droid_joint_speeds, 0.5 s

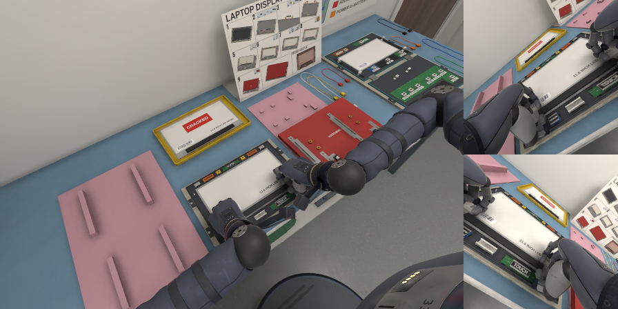R joints 62 44 -93 135 19 -87 93, 413 -105 0, 5 5 -100, 100 1 5, 6, tips 18 32 107, 19 61 108, 6 45 63, -10 43 56, -22 42 51. L joints 53 39 -84 132 17 -88 84, 419 75 0, 5 -6 -100, -99 8 -6, 7, tips 18 -31 107, 18 -62 108, 7 -45 63, -10 -43 56, -22 -42 50. Torso joints 643. Base. Camera 216 185 634, 50 -30 -82, -57 -82 -5

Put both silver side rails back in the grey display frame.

[0.10, 0.01, 0.04, 0.07, 0.13, -0.06, 0.00, 0.92, 0.000, 0.002, -0.002, -0.002, 0.002, -0.002, 0.000, -0.001, 0.019, 0.001, -0.007, 0.012, -0.001, -0.005, 0.013, 0.06, 0.00, 0.07, 0.06, 0.11, -0.09, -0.02, 0.92, 0.000, 0.000, 0.000, 0.000, 0.000, 0.000, 0.000, 0.001, 0.019, 0.000, 0.005, 0.015, 0.001, 0.004, 0.011, 0.001, 0.000, 0.000, 0.000]
